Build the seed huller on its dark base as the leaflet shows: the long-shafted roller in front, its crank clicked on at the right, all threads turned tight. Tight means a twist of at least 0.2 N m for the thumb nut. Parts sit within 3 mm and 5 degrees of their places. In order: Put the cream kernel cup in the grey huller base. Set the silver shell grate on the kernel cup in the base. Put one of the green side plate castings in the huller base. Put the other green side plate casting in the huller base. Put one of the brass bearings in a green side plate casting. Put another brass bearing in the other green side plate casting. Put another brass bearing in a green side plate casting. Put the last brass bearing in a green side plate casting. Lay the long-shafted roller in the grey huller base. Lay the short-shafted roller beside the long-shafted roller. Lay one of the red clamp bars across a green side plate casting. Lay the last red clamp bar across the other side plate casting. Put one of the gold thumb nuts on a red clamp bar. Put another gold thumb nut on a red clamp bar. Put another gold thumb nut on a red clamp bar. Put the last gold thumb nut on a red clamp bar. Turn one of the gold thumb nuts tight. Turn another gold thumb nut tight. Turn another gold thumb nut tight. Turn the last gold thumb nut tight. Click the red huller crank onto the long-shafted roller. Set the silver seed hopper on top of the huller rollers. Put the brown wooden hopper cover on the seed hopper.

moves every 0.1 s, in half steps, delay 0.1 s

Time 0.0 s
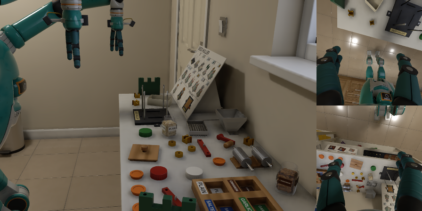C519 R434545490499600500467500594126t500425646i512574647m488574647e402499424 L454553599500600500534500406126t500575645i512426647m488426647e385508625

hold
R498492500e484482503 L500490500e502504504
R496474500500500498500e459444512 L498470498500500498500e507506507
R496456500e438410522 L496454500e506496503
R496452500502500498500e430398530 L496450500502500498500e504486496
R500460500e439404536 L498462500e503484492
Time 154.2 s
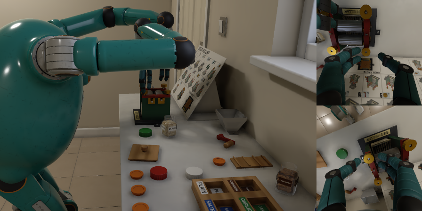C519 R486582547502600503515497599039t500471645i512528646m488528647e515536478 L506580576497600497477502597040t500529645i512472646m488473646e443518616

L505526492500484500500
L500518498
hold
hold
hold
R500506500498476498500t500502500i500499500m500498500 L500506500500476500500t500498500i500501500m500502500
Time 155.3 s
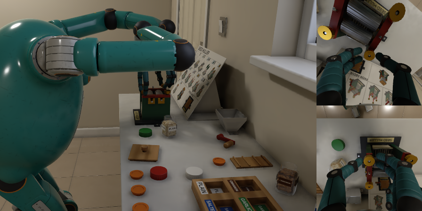C519 R486585547502600503474498597030t500476645i512524646m488523646e515539478 L506586575498600497438501578027t500522646i512478646m488478647e444520616

R500500500t500503501i500497501 L500500500t500498500i500502500m500502500
Rt500496501i500497501m500498501 Lt500492497i500504498m500506498
Ri500496501m500497501 Lt500483493i500511496m500512495
Rt500503500i500498500m500499500 Lt500476488i500517493m500518492
Rt500514496i500492497m500492497 Li500514494
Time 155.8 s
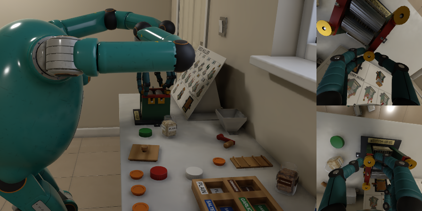C519 R486585547502600503472498596023t500477645i512518647m488517647e515539478 L506586576497600497436500577016t500518645i512485645m488484645e444520616

Rt500502500i500498500m500499500 Lt500477489i500514494m500516494
Rt500503499i500497499m500497499 Li500515494
Rt500511495i500491497m500491497 Lt500477489m500516494
Rt500520491i500485494m500484494
R500500500500508500500t500519492i500487495m500486495 L502498498500510500500
R500498500500550502500e500492500 L502498498498550498500
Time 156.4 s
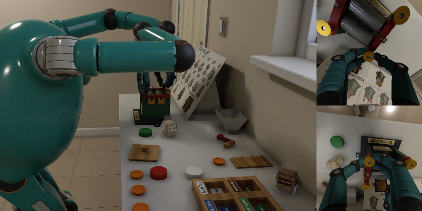C519 R486585547502600503473498596014t500482644i512514645m488513646e515539478 L506586576497600497436500577014t500517644i512486645m488485645e444520616

R500498500502594504500t500517493i500489496 L502498498498594496500
R500500500502616504500t500516493m500488495 L502498498498616496500t500478490i500514495m500515494
R500500500502618504500t500515494i500490496m500489496 L502498498498620496500
R500498500502620502500t500514495i500491497m500490496 L500498498496620496500
R500498500502620502500t500513495 L500498498496620496500t500479491m500514494
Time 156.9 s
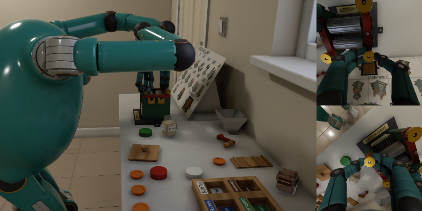C519 R486585547501600503559497580014t500482644i512514646m488514646e515538478 L506586576498600497521503598014t500517644i512485645m488485645e444523617

R500500500502618504500 L500498498498620496500
R502500500504618504500t500513495i500492497m500491497 L498498498498620496500t500481492i500513495
R502498500504620502500t500512495e500490498 L498498498498620496500m500513495
R500498500502620502500i500493497m500492497 L498498500498620496500t500482492i500512495
R500500500502618504500t500511496 L498498500498620496500t500483493i500511496m500512496
